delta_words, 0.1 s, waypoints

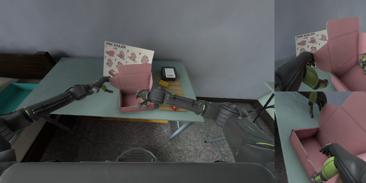R 30 586 354, -1 100 3, -55 -3 84, 84, tips 15 -2 125, 21 96 126, 4 96 125, -13 96 122, -27 96 106. L -175 524 444, 53 81 25, -12 36 -93, 60, tips 15 -9 125, 21 -84 125, 4 -84 125, -12 -85 121, -27 -87 110. Base. Head 0 53. Camera 1433, 0 80 61, 100 0 0

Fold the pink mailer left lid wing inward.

R right 4 down 40 away 4 tipnear 2 ccw 5 tipright 1 open 1t500500500i500500500m500501500r500501500l500501500 L right 0 tipaway 0 open 1t500500500i500500500m500500500r500500500l500500500 B500500500 E502499
